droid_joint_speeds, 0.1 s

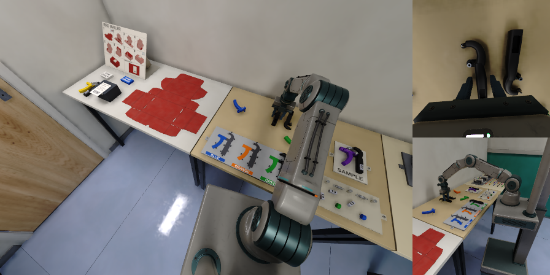R joints 10 64 9 62 -11 54 12, 719 -67 847, 0 -1 -100, -21 -98 1, 40. Torso joints 564. Base. Camera -9 170 1563, 53 16 -84, 29 -96 0

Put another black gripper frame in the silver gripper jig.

[0.00, -0.01, 0.00, 0.02, 0.00, -0.01, 0.01, 0.64, 0.000, 0.000, 0.000, 0.00]
